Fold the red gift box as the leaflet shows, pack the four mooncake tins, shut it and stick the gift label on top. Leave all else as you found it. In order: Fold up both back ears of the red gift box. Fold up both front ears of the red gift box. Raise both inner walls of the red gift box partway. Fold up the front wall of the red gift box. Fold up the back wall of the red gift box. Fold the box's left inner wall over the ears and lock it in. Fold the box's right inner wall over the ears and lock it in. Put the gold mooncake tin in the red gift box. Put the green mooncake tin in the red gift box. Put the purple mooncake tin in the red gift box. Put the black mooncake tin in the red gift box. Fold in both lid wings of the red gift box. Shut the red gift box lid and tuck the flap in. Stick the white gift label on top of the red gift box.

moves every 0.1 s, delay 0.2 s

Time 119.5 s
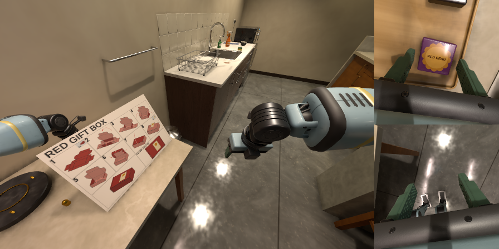C542 R546602318500597524600500499070e615528278 L370635356511597522589500455070e370554273 E500542

hold
hold
L500500500500500500479
L500500500
hold
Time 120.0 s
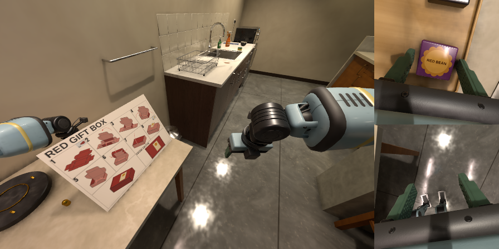C542 R546602318500597524600500499070e615528278 L370638357511597522589500455070e372556274 E500542

hold
hold
L500500500500500500492
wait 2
L500482500
L501463500e492479494
L504451501500498500500
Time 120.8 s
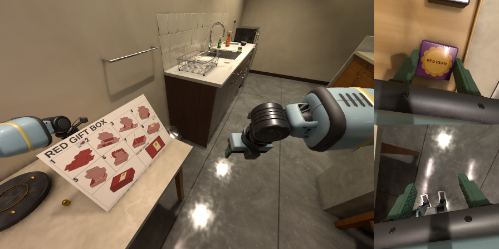C542 R546602318500597524600500499070e615528278 L370638357511597522589500455055e372556274 E500542

L509451501499495500500
L514450502499491500500
L518450503500488500500
L520449503500487500500e500474498
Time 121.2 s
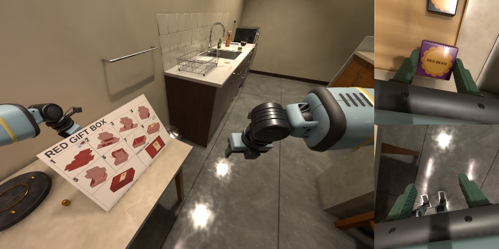C542 R546602318500597524600500499070e615528278 L372620357510597522591500458055e368547271 E500542

L520449502499487500500
L521449503499487500500
L521449503500487500500
L521449503500487500500
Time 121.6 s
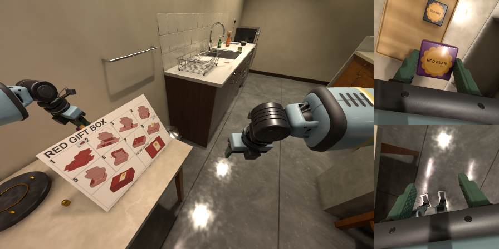C542 R546601318500597524600500499070e615528278 L380598358506597524597500476055e368537270 E500542

L521450503500486500500e511476507
L521450504500486500500e515473507
L520449504500487500500
L520451502499487500500
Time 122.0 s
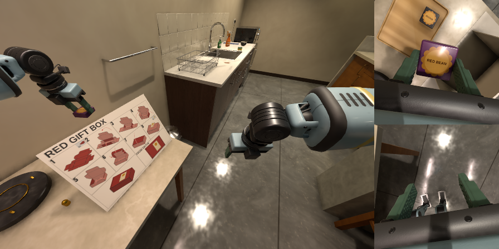C542 R546602318500597524600500499070e615528278 L389577360501597524600500496055e371528272 E500542

L521446503500487500500
L521450503500487500500
L519453503500488500500e525476510
L512470502500492500500e518482506
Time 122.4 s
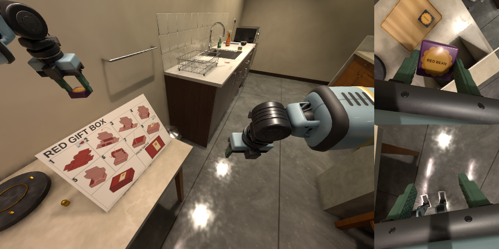C542 R546601318500597525600500499070e616527278 L398554360496597524599500516055e379517275 E500542

hold
hold
L499501500
B499500501
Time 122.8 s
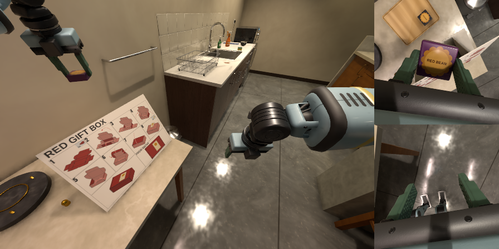C542 R546601318500597524600500499070e615528278 L403541361493597523596500528055e386510278 E500542

B495501506
B487503517
B477505530
B467506542
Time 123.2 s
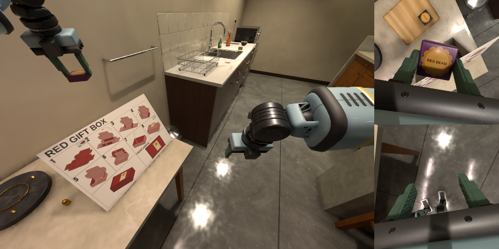C542 R546601318500597524600500499070e615527278 L403541361493597523596500528055e386510277 E500542

B459507553
B452508562
B447509568
B443509573
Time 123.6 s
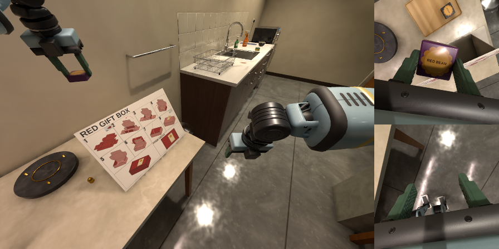C542 R546601318500597524600500499070e613527278 L403542361493597523596500528055e384510272 E500542

B440509577
B439509578
B440510577
B443509573
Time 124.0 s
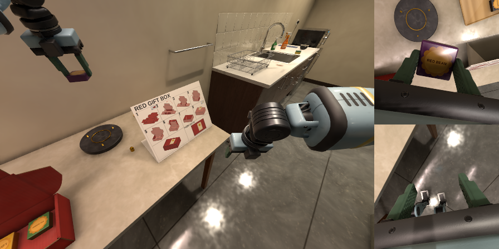C542 R546601318500597524600500499070e616527278 L403542361494597523596500528055e387510277 E500542

B448508568
B454507560
B460507551
B468506541
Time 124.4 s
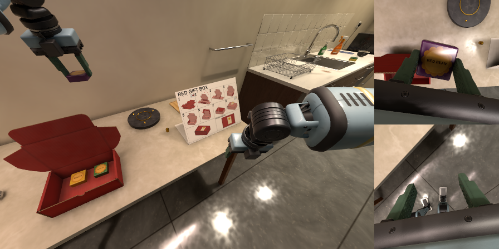C542 R547601318501597524600500499070e616528279 L403541361494597523596500528055e387510278 E500542

B478505530
B488503517
hold
hold
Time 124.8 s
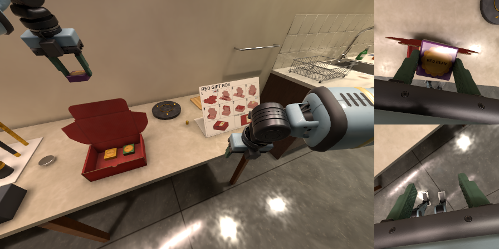C542 R547601319501597525600500499070e616528279 L403541361494597524596500528055e387510279 E500542

hold
hold
hold
hold
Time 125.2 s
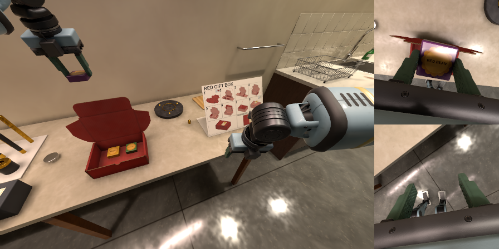C542 R546601318500597524600500499070e615527278 L403542361493597523596500528055e386510277 E500542

hold
hold
L502506480
L503513461
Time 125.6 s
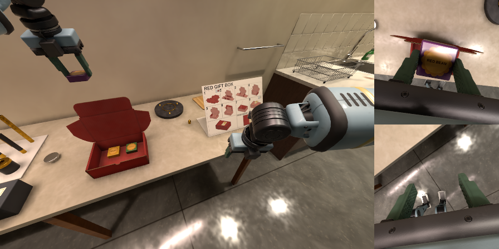C542 R546601318500597524600500499070e616528278 L403541361493597523596500528055e386510278 E500542

L502527460500499500500
L501542471e474517480
L502553481e479519485
L502554486e483520489
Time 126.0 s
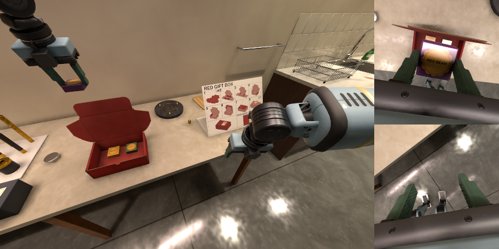C542 R546601318500597525600500499070e616528278 L404547350493597524596500528055e376513270 E500542

L502554487500500499500e486521492
L501555487e488520493
L500554489
L501554490
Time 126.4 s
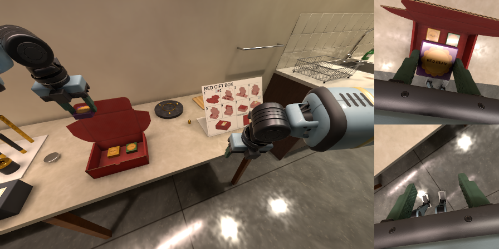C542 R546601318500597524600500499070e615528278 L404570343493597523596500529055e368522265 E500542

L501556489
L501554489
L501554490e498517502
L501553492500499499500e501514505
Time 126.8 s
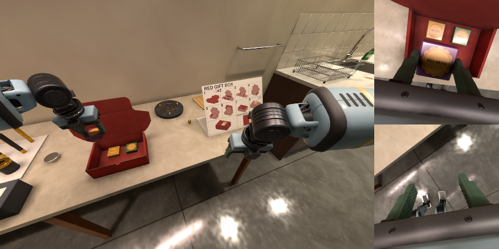C542 R546601318500597524600500499070e615528278 L405594338493597523596500529055e365531263 E500542

L501552494e503515508
L500549498
L500548499e504524509
L501543500e505523509
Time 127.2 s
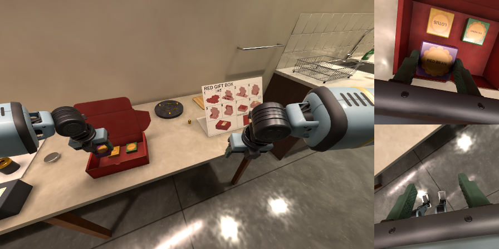C542 R546601318500597525600500499070e615527278 L405617335493597523596500529055e365537265 E500542

L500534499
L500524499
L500512500
hold
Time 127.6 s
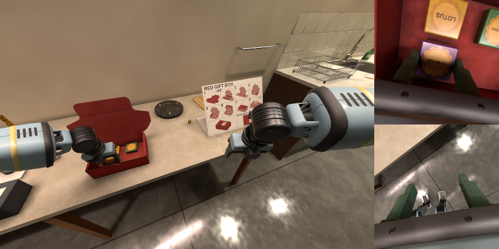C542 R546601318500597525600500499070e616528278 L405634335493597523596500529055e367546269 E500542

hold
hold
L500502500500500500515
hold
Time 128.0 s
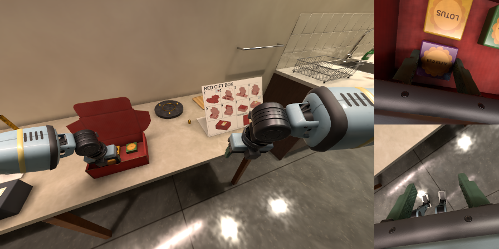C542 R546601318500597524600500499070e615527278 L405638335493597523596500529055e367547270 E500542

hold
hold
hold
hold
hold
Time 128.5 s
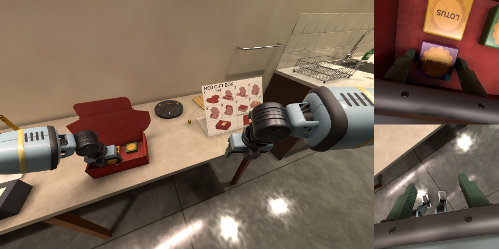C542 R546601318500597524600500499070e615527278 L405639335493597523596500529070e367548270 E500542

hold
L500477500
L500455500
L500445501
L500447501e494480489
L500447506e498479494
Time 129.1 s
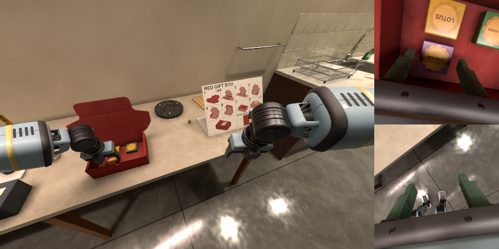C542 R546601318500597524600500499070e616527278 L405629335493597524596500529070e365544267 E500542

L500448510e501480498
L500448513
L500448515
L500449516
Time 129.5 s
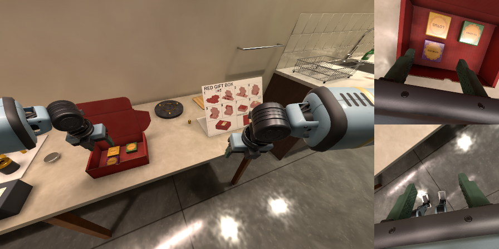C542 R546601318500597524600500499070e616528278 L405607337493597524596500529070e364536264 E500542

L500449517
L500449517e512479509
L500450518e514477510
L500450520
